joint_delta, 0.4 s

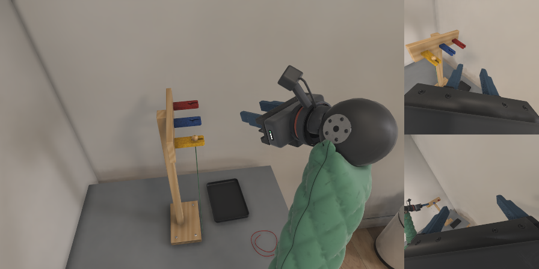R joints 74 41 -30 125 -107 58 31, 670 -87 671, 59 81 -7, 80 -59 -11, 110. L joints 5 61 49 131 -134 97 33, 516 710 515, 81 43 -40, 50 -86 9, 40. Torso joints 652. Camera 97 824 828, 75 -1 -66, -4 -100 -4

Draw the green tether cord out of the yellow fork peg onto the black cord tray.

R500500500501500500500500 L426552503502434595627500
